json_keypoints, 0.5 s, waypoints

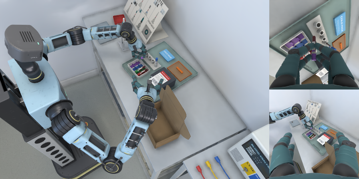R 477 -253 329, 55 74 -39, 78 -62 -6, 112, tips 19 -66 131, 19 66 131, -19 66 131, -19 -66 131. L 651 55 109, 32 -26 -91, 82 -40 40, 0, tips 19 7 131, 19 -6 131, -19 -14 131, -19 13 131. Base. Camera 139 -682 1174, 27 43 -86, 85 -53 0
{"right": {"points": [411.1, -341.3, 376.6, 425.2, -212.1, 333.7, 528.6, -293.3, 325.2], "thumb": [18.6, -65.9, 131.2], "index": [18.6, 65.7, 131.2], "middle": [-18.6, 65.7, 131.2], "ring": [-18.6, -65.7, 131.2]}, "left": {"points": [612.5, 86.4, 218.4, 659.5, 51.4, 113.2, 643.0, 59.4, 105.1], "thumb": [18.6, 7.3, 131.0], "index": [18.6, -5.5, 130.9], "middle": [-18.6, -13.7, 131.2], "ring": [-18.6, 12.8, 131.1]}, "base": [0.0, 0.0, 0.000]}

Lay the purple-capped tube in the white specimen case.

{"left": {"points": [570.5, 72.5, 203.4, 617.9, 58.3, 93.6, 611.8, 77.3, 90.3], "thumb": [18.6, 5.1, 130.1], "index": [18.6, -1.5, 129.1], "middle": [-18.6, -7.9, 129.1], "ring": [-18.6, 7.4, 129.2]}, "base": [0.0, 0.1, 0.000]}
